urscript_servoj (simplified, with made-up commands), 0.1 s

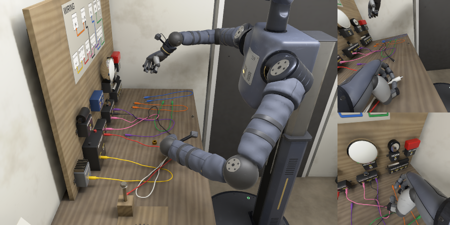R joints 30 75 -31 121 51 -68 100, 523 -340 234, 27 47 -84, 69 -70 -17, 10, tips 18 29 107, 18 65 108, 6 43 75, -10 40 66, -21 39 60. L joints 42 42 -75 96 105 -43 -41, 384 39 28, -35 -30 -89, -30 93 -20, 1, tips 18 -34 106, 19 -56 108, 7 -45 63, -10 -43 56, -22 -42 51. Torso joints 753. Base. Camera 466 983 781, -3 -86 -51, -100 3 1
right: servoj([0.5227, 1.3013, -0.5406, 2.1097, 0.8925, -1.1890, 1.7462])
right: rq_move(227)
right: set_thumb([0.018, 0.029, 0.107])
right: set_index([0.018, 0.065, 0.108])
right: set_middle([0.006, 0.043, 0.075])
right: set_ring([-0.010, 0.040, 0.066])
right: set_little([-0.021, 0.039, 0.060])
left: servoj([0.7335, 0.7295, -1.3170, 1.6728, 1.8408, -0.7564, -0.7129])
left: rq_move(251)
left: set_thumb([0.018, -0.034, 0.106])
left: set_index([0.019, -0.056, 0.108])
left: set_middle([0.007, -0.045, 0.063])
left: set_ring([-0.010, -0.043, 0.056])
left: set_little([-0.022, -0.042, 0.051])
set_torso([0.753])
set_base([0.000, 0.000, 0.0000])

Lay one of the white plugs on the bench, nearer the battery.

right: rq_move(226)
right: set_index([0.018, 0.065, 0.107])
right: set_middle([0.006, 0.043, 0.074])
left: servoj([0.7632, 0.7506, -1.3531, 1.7280, 1.7325, -0.6802, -0.5163])
left: rq_move(255)
left: set_thumb([0.019, -0.039, 0.104])
left: set_index([0.020, -0.050, 0.105])
left: set_ring([-0.010, -0.042, 0.056])
left: set_little([-0.021, -0.041, 0.051])
set_base([0.000, 0.000, -0.0001])
